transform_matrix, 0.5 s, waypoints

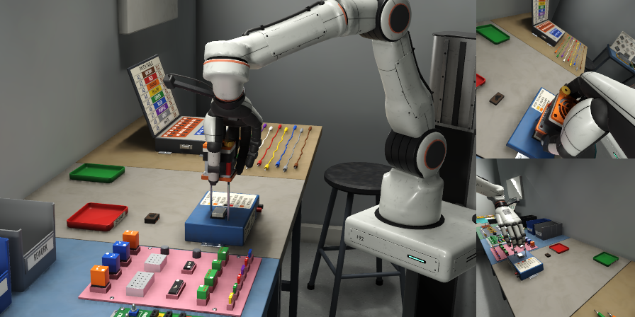R 533 -191 970, 7 -6 -100, -81 -58 -2, 60, tips 21 27 176, 30 108 178, 6 108 178, -18 107 173, -39 106 155. Base. Camera 1483 868 1434, -66 -69 -29, -73 69 1
matrix: 0.576 -0.815 0.069 0.533 -0.813 -0.579 -0.063 -0.191 0.091 -0.020 -0.996 0.970; gripper: 0.060; thumb: 0.021 0.027 0.176; index: 0.030 0.108 0.178; middle: 0.006 0.108 0.178; ring: -0.018 0.107 0.173; little: -0.039 0.106 0.155
base: 0.000 0.000 0.000

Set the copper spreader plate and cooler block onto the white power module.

matrix: 0.576 -0.815 0.068 0.533 -0.812 -0.580 -0.063 -0.191 0.090 -0.019 -0.996 0.962; gripper: 0.045; thumb: 0.022 0.058 0.169; index: 0.029 0.090 0.175; middle: 0.006 0.098 0.176; ring: -0.017 0.103 0.172
